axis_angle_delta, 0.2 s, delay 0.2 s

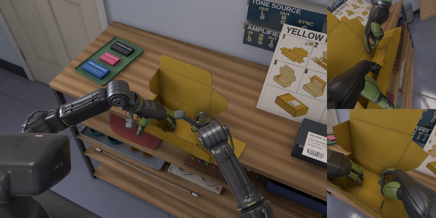R 539 -88 817, -2 41 -91, 100 5 0, 0, tips 33 78 95, 29 107 122, 5 41 64, -10 37 59, -22 37 55. L 506 38 799, -2 4 -100, -66 75 4, 96, tips 15 12 123, 21 -106 124, 4 -107 125, -13 -107 122, -28 -103 103. Base. Camera -51 -345 1704, 55 34 -76, 47 -88 -6

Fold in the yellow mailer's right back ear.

right position: -4.3 -3.2 0.7; rotation: -0.20 -0.27 0.94 8.5; thumb: 0.0 0.1 0.0; index: 0.1 0.2 0.0; middle: 0.0 0.0 0.0; ring: 0.0 0.0 0.0; little: 0.0 0.0 0.1
left position: -0.2 0.1 -0.9; rotation: 0.63 0.78 0.03 2.4; thumb: 0.0 0.0 0.0; index: 0.0 0.0 0.0; middle: 0.0 -0.2 0.1; little: 0.0 -0.1 0.0
base: 0.0 0.0 0.0
